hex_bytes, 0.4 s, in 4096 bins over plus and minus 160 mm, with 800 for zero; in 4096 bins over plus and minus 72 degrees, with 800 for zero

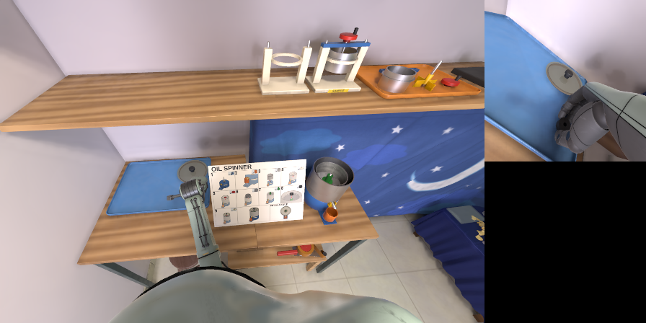R -222 801 504, 1 100 0, -10 0 100, 24, tips 20 34 148, 31 75 150, 8 77 150, -13 48 76. Base. Head -30 47. Camera 1628, 0 73 68, 100 0 0

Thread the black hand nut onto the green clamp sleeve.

8017E57198018007F2EB98008008007FF7ED7FA8008008008018097D0800800800800800
